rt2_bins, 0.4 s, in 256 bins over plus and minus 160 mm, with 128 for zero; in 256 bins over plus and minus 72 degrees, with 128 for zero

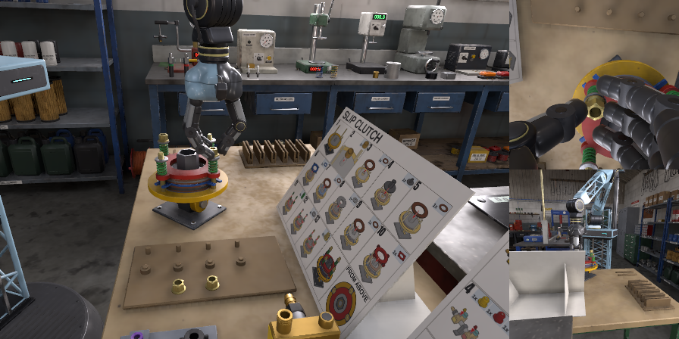R 711 104 1033, -1 0 -100, -88 -47 1, 14, tips 0 -19 176, 30 11 177, 0 19 179, -30 10 177. Base. Camera 991 -570 1308, -24 88 -41, 96 28 4

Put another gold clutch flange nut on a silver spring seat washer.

0 126 128 127 128 128 164 225 128 124 129 128 129 128 128 135 130 128 129 128 128 128 128
